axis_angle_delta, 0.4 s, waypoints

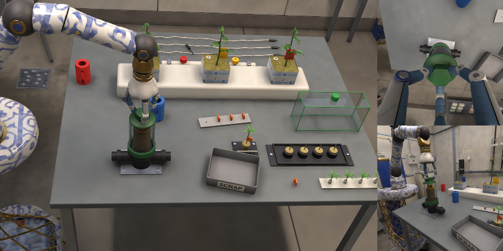R 565 -81 243, 0 0 -100, 88 -47 0, 34, tips 0 -24 146, 22 13 146, -22 13 146. Base. Camera 401 -1164 1326, 20 67 -72, 98 -19 9

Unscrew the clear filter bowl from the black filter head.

position: 0.1 -0.1 0.1; rotation: 0.00 0.00 1.00 51.0; gripper: 1.9; thumb: 0.0 3.2 -1.8; index: -3.6 -2.2 -2.6; middle: 3.6 -2.0 -2.5
